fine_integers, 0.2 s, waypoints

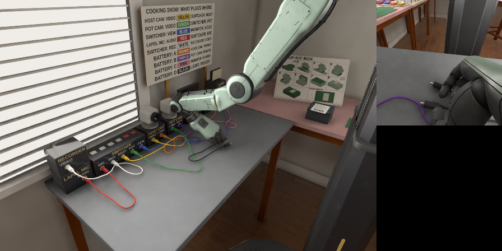R 418 -180 20, -13 -50 -86, -95 30 -3, 10, tips 22 35 128, 24 77 130, 8 52 90, -14 49 79. Base. Camera 24 727 635, 46 -75 -48, -85 -53 1
41848,-18007,1969,15787,-21654,4716,997,2241,3545,12847,2363,7662,13011,785,5241,8994,-1371,4859,7930,0,0,0

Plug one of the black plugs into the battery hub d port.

41700,-18855,59,15955,-22237,4644,1061,2232,3488,12839,2356,7679,13017,853,5253,8967,-1370,4890,7854,-19,0,8
